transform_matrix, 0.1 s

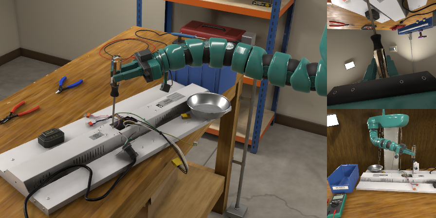R 564 583 229, 0 98 -21, -100 -1 -4, 25. Camera -633 849 808, 82 -28 -49, -31 -95 3
matrix: 0.039 -0.999 -0.005 0.564 -0.212 -0.013 0.977 0.583 -0.977 -0.038 -0.212 0.229; gripper: 0.025

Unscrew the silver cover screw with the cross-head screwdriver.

matrix: 0.065 -0.997 -0.044 0.563 -0.216 -0.057 0.975 0.581 -0.974 -0.054 -0.220 0.224; gripper: 0.000
